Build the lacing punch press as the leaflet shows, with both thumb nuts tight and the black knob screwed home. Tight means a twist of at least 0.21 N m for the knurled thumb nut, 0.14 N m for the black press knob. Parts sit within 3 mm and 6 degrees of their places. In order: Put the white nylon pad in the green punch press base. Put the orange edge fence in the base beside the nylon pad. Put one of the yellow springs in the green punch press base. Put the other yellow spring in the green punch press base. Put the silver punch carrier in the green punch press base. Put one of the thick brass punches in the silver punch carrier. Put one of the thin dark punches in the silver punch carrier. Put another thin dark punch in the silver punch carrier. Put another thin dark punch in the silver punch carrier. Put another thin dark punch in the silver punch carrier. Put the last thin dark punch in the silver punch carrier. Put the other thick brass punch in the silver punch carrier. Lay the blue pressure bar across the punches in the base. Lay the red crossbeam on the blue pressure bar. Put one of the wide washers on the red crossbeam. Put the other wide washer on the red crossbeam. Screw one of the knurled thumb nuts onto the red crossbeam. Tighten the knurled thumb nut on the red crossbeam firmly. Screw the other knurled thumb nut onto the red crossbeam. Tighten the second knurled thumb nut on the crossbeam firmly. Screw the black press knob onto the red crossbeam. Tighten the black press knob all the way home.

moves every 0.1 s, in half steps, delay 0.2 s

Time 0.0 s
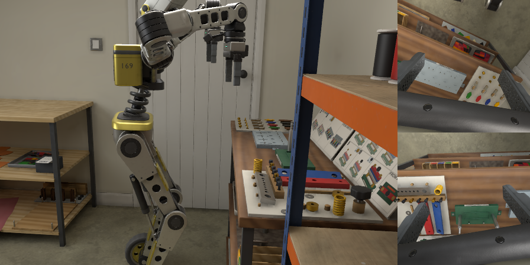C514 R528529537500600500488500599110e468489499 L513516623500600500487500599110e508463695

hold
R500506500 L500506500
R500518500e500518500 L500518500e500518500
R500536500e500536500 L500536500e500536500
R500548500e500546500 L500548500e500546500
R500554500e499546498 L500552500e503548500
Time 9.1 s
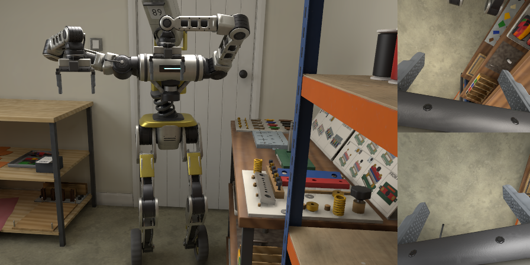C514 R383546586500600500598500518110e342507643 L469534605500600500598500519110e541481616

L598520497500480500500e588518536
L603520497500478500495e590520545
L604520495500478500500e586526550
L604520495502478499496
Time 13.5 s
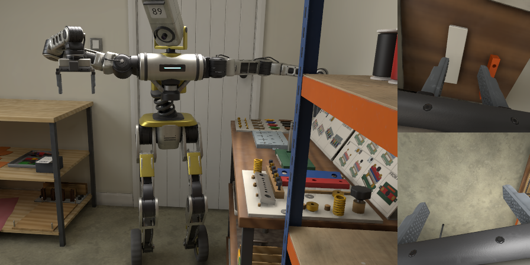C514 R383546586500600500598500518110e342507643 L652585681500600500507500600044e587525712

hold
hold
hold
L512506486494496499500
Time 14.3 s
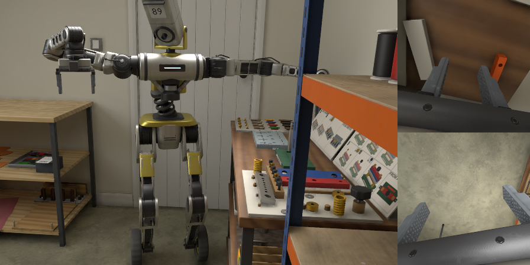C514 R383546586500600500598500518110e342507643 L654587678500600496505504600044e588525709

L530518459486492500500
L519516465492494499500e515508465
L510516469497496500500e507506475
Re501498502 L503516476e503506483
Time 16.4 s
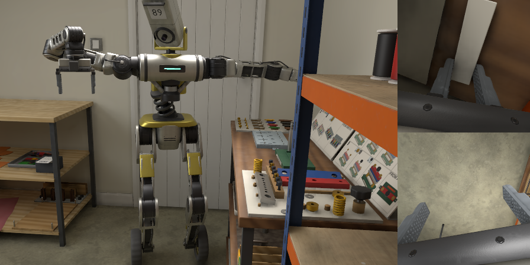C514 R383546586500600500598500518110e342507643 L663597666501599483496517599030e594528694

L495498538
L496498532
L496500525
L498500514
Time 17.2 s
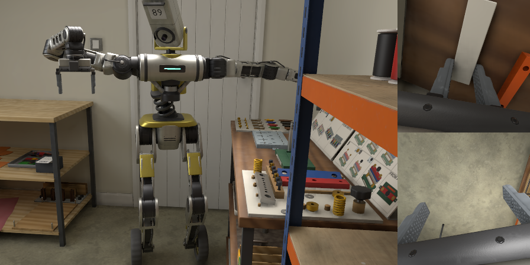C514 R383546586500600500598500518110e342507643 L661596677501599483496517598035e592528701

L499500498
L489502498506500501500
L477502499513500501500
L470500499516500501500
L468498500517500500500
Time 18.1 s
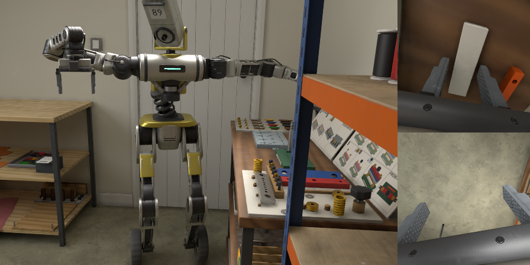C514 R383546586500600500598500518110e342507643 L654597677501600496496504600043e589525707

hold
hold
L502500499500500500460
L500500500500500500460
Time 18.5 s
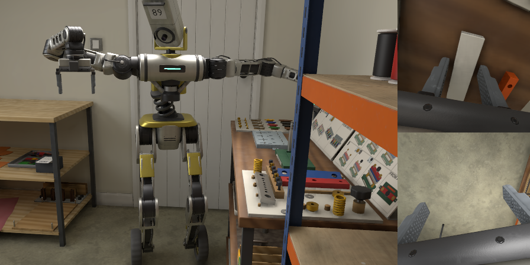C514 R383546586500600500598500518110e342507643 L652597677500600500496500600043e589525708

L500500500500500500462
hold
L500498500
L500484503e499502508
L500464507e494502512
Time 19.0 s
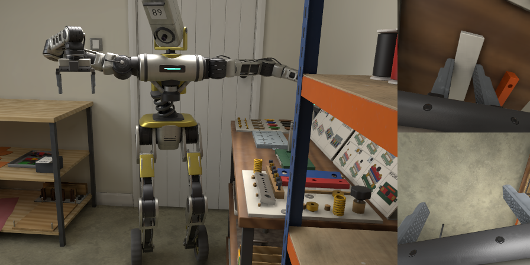C514 R383546586500600500598500518110e342507643 L652597677500600500496500600029e589525708

L501440519
L502424530
L503412542
L502406545
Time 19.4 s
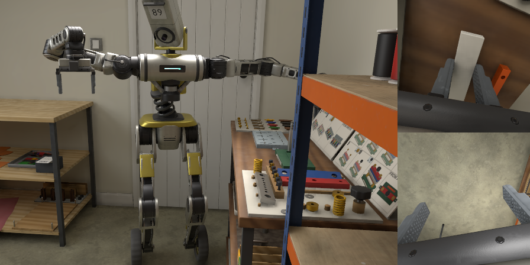C514 R383546586500600500598500518110e342507643 L652589679500600500496500600029e588524710

L501402543e491480511
L498402536500498500500e496482505
L486406508500490500500e495476503
L473418472500480500500e494462502
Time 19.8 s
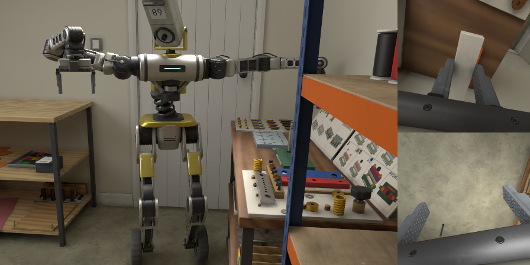C514 R383546586500600500598500518110e342507643 L652569688500600500496500600029e585520714

L462446436500476500500e494456499
L458476412501472502500e499468491
L457496401500472503500e507490485
L458504398498472501500e512504482
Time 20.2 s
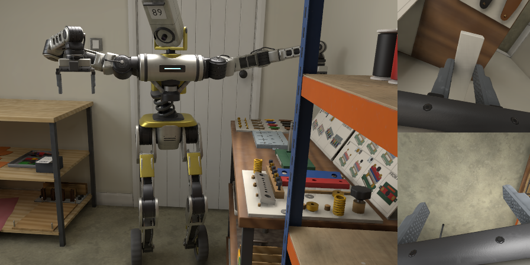C514 R383546586500600500598500518110e342507643 L647552683501600500484500599029e584513714

L457504401497472500500
L457504401500474500500
L457504401500474500500
L457504401498472501500
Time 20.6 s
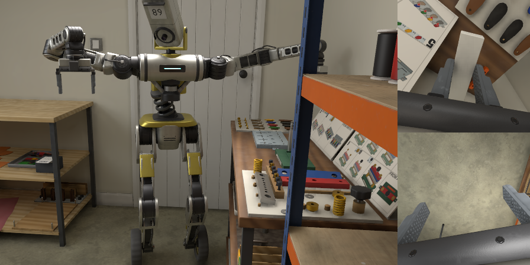C514 R383546586500600500598500518110e342507643 L638552662500600500463500593029e586512710

L457504401498472501500
L457504401498472501500
L456504402500472500500
L456502402500472500500
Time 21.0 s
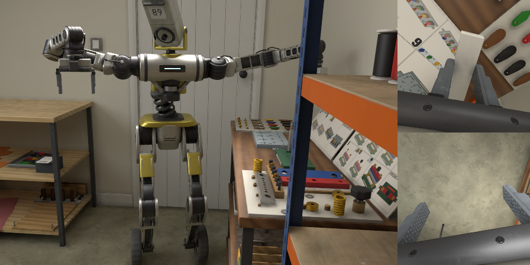C514 R383546586500600500598500518110e342507643 L629553641500600500446500584029e591514700

L457504401500472500500
L457504401500472500500
Re500500500 L457504401500472500500e507536405
L458504402499472498500
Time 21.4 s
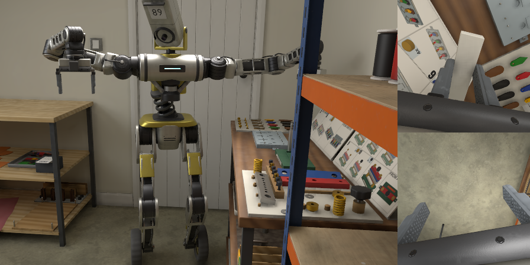C514 R383546586500600500598500518110e342507643 L619554620500600501430499571029e597522684

L457502401499474498500
L457504401500474500500
L457504401500472500500e480500409
L456504402498472501500e477484418
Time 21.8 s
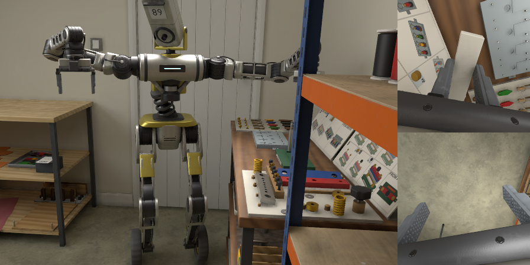C514 R383546586500600500598500518110e342507643 L610554598500600500417500555029e597529663

L456502402497474500500e474472421
Re500500500 L457504401499474498500e465466419
L457504401499474498500e455470414
L458506402499472498500
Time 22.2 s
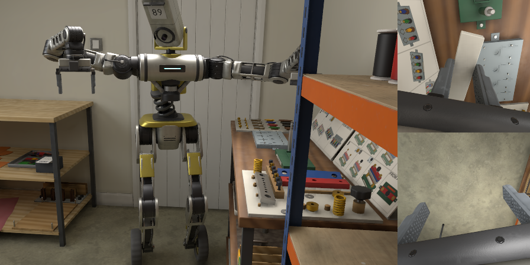C514 R383546586500600500598500518110e342508643 L600555577499600500407499537029e591526643

L461520405500474500500
L462538412498476501500
L468562427497480500500
L478586447499486498500
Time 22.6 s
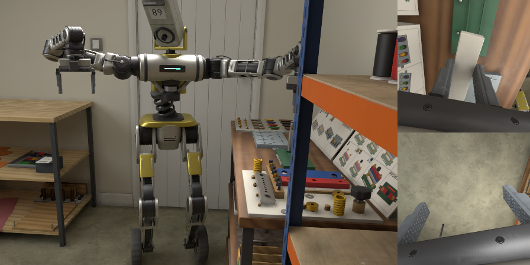C514 R383546586500600500598500518110e342508643 L591557556500600501402500518029e579521624

L489600471499492498500
L496600488
L502582499
L500560500
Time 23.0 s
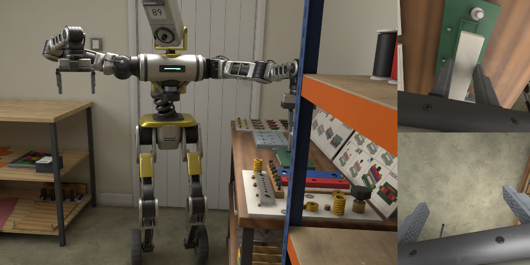C514 R383546586500600500598500518110e342508643 L586573544500600500400500506029e568526614

L500540500
L500528500
L501514502
hold
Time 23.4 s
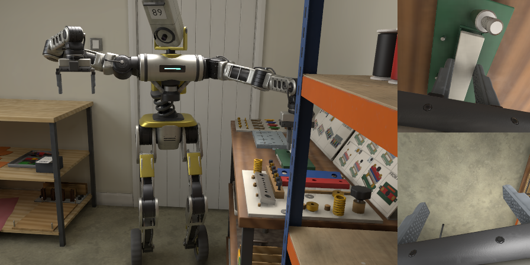C514 R383546586500600500598500518110e342508643 L586587544500600500400500506029e568533614

hold
hold
L499502498499500506500
L499504498500500510500
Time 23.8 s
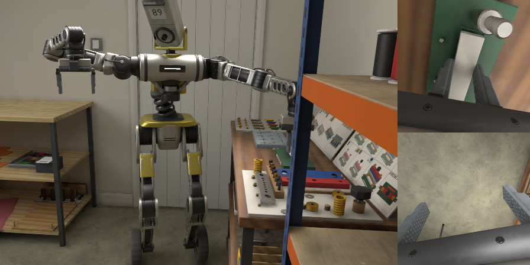C514 R383546586500600500598500518110e342508643 L586589544500600500400500506029e568534614

L496504498499500513500
L496504498500502510500
L499506498499502506500
L500508500
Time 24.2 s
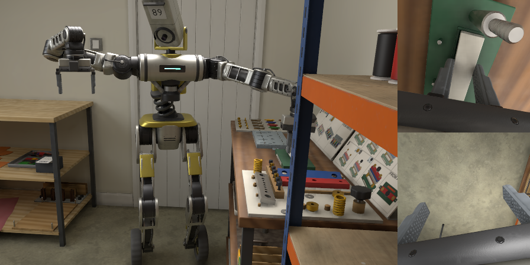C514 R383546586500600500598500518110e342508643 L585590544493600499400493506029e566533612

L505506504
L507506507
L509506506
L506506505
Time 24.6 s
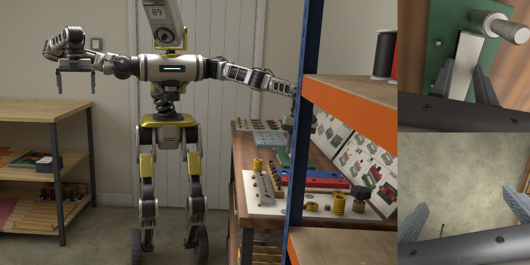C514 R383546586500600500598500518110e342508643 L586591544491600499401492507029e564533611

L505508504501498494500
L505510504501498492500
L502512503502500489500
L501510502504500488500
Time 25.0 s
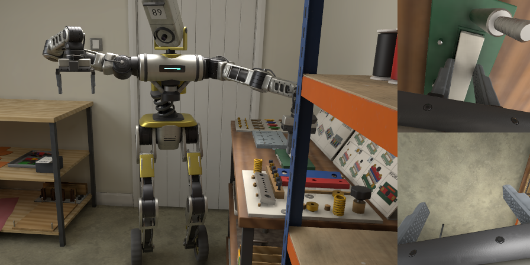C514 R383546586500600500598500518110e342508643 L586591544493600499400493507029e566534613

L501512502503500490500
hold
hold
L504508502502498499500
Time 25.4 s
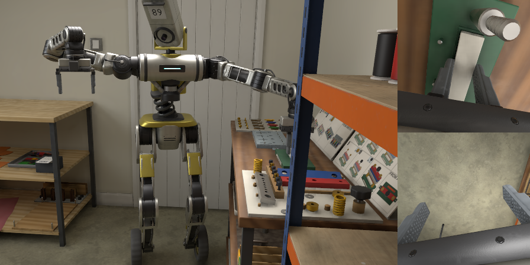C514 R383546586500600500598500518110e342508643 L586591544499600499400499507029e567534614

L504506502
hold
L502504503
L502504503502502499500
L500504503
L500504503502500499500
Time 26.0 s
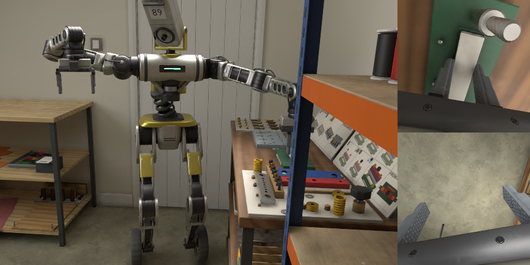C514 R383546586500600500598500518110e342508643 L586591544499600499400499507029e568534614

L498502501502496499500
L500502500
L500502500501500502500
L502500499500502500500
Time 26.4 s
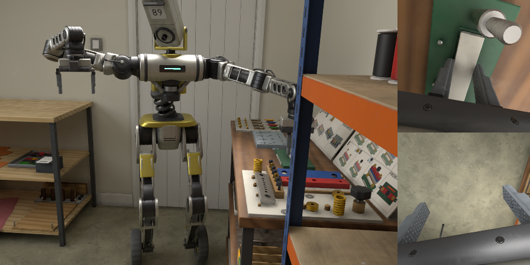C514 R383546586500600500598500518110e342508643 L586591544500600500400500506029e567534614

L503500500500502500500
L503500500500500500500
L504500502500496500500
L501500502
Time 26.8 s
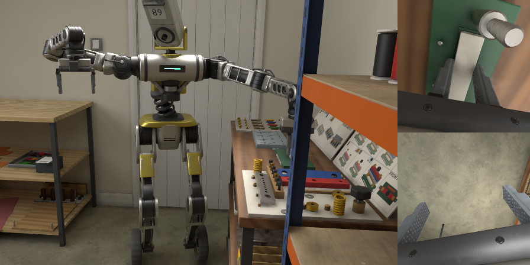C514 R383546586500600500598500518110e342508643 L586592544499600500400499507029e566534613

L501500502500500500500
L501502502
L501506502
hold
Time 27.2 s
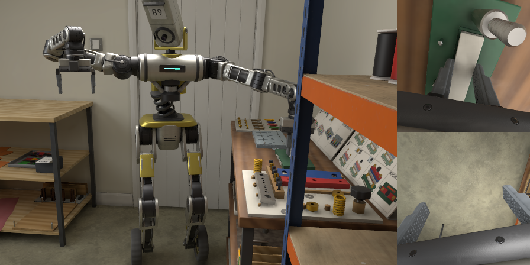C514 R383546586500600500598500518110e342508643 L586592544499600500400499507029e567534613

hold
L501504502502500499510
hold
hold
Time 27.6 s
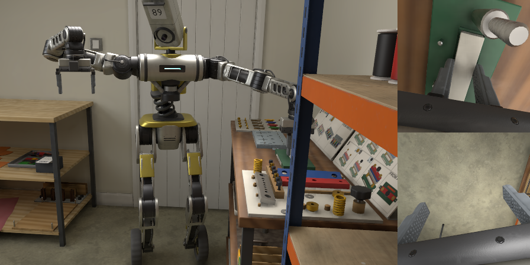C514 R383546586500600500598500518110e342508643 L586592544499600500400499507029e567534613

hold
L497496500
L499482498
L500460500
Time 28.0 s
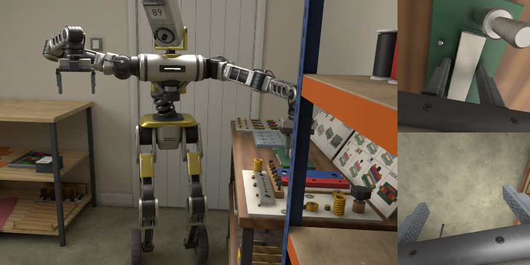C514 R383546586500600500598500518110e342508643 L586592544499600500400499507039e567535613

L500432500
L500410503
L504400512500502500500
L508402526500506500500
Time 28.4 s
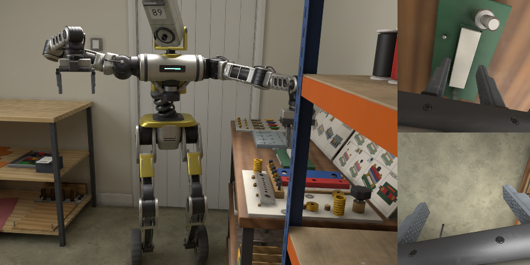C514 R383546586500600500598500518110e342508643 L586582544500600500400500507039e568531614

L519420552500514500500
L529446577500522500497
L537478594501526502500
L537502601501526502500
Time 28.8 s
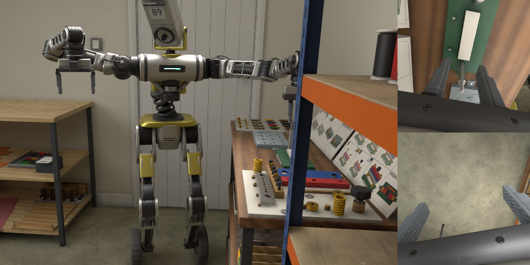C514 R383547586500600500598500518110e342508643 L589563552500600500401500514039e575523619

L535514602501528502500
L538516603501528502500
L538518603501528502500
L537520601501528502500
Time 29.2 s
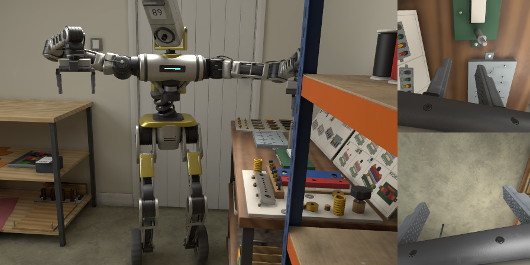C514 R383546586500600500598500518110e342508643 L597563573500600500406500534036e590526640

L537518601501528502500
L537518601500528500497
L537518601500528500500
L537516601501526502500
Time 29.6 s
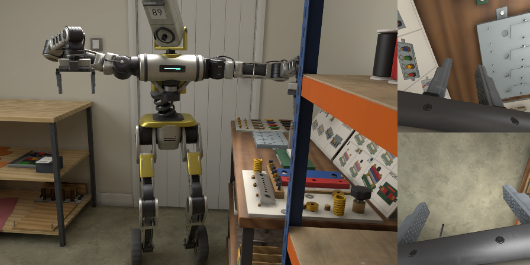C514 R383546586500600500598500518110e342508643 L605566595500600500415500552036e597527663

L537516601501526502500
L538516603502528499500
L538516603502528499500
L537516601500526500500
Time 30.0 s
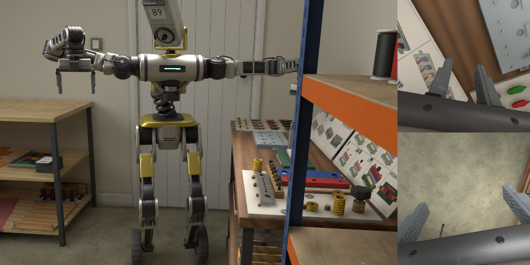C514 R383546586500600500598500518110e342508643 L613570617500600500427500569033e597523684

L538516600500526500500
L537516601501528502497e470484565
L537516601501528502500e468490562
L537518601500528500500
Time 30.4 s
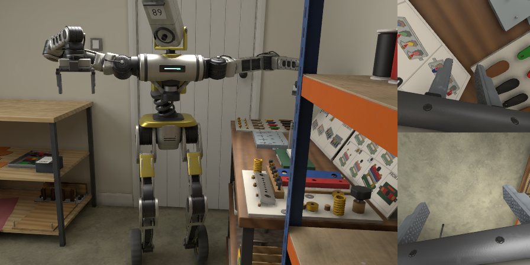C514 R383546586500600500598500518110e342508643 L621573639500600500443500582033e591518702

L538518600500528500500
L537516601502528499500
L537516601502528499500e472498537
L538516600500528500496e474506533
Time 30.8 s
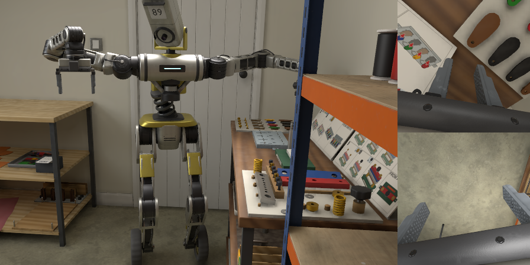C514 R383546586500600500598500518110e342507643 L629577661499600500461500592033e584515714

L542516598500526500500e483506521
L549516595502526499500e491506511
L563516583502524499500e507512493
L577514568500520500500e525518470
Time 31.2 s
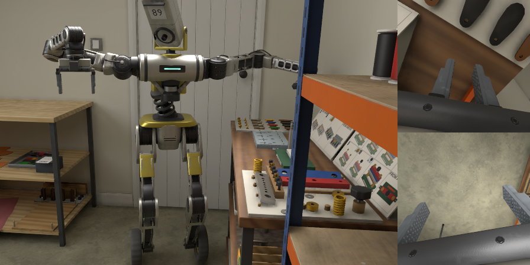C514 R383546586500600500598500518110e342508643 L638581682499600500480500598028e579516721

L583512545500514500500e544526447
L583510525502508499500
L567510509502504499500
L544512501
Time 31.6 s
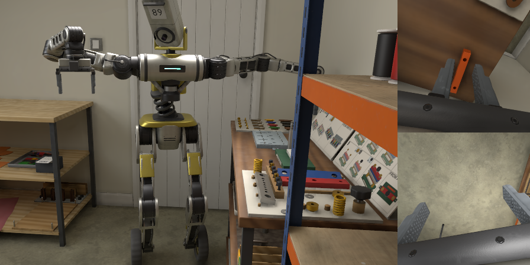C514 R383546586500600500598500518110e342508643 L654584695499600499492501600028e584520716

L524508496
L510504498
hold
hold
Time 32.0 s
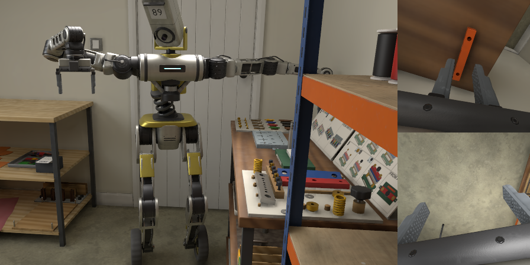C514 R383546586500600500598500518110e342508643 L662585696499600500493500600028e591523703

hold
hold
L499514498500502500500
L499530498
L499542498
